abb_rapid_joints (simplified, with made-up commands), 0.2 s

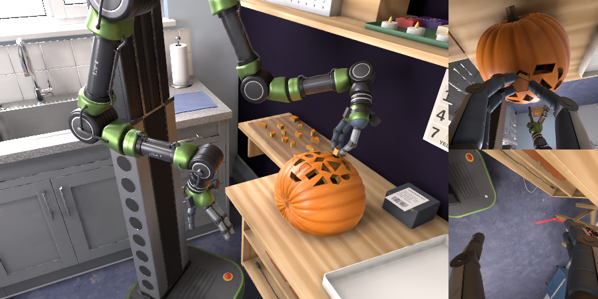R joints -7 -31 117 5 -107 16, 258 -204 67, 30 -6 -95, 94 -14 31, 126, tips 0 -75 146, 12 74 147, -12 74 147. L joints 5 17 92 47 -97 135, 546 153 226, -23 -23 -94, 54 -84 8, 17, tips 0 16 145, 12 -19 146, -12 -18 146. Torso joints 815. Base. Camera 626 -830 778, -39 76 -52, 90 45 -1
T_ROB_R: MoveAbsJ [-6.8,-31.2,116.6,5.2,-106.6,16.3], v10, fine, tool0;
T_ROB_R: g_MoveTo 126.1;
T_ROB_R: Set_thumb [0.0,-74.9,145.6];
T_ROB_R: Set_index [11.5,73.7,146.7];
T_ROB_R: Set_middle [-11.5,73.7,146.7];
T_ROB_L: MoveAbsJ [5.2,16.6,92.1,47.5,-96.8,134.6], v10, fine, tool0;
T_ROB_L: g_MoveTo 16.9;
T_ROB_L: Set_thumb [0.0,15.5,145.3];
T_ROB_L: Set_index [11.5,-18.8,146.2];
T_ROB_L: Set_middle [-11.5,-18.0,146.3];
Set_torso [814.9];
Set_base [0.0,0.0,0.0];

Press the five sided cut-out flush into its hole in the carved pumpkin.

T_ROB_R: Set_index [11.5,73.6,146.8];
T_ROB_R: Set_middle [-11.5,73.6,146.8];
T_ROB_L: MoveAbsJ [5.1,16.7,91.5,47.4,-97.1,134.3], v20, fine, tool0;
T_ROB_L: g_MoveTo 2.0;
T_ROB_L: Set_thumb [0.0,7.6,142.6];
T_ROB_L: Set_index [11.5,-12.1,143.9];
T_ROB_L: Set_middle [-11.5,-10.3,143.6];
Set_base [0.1,0.1,0.0];
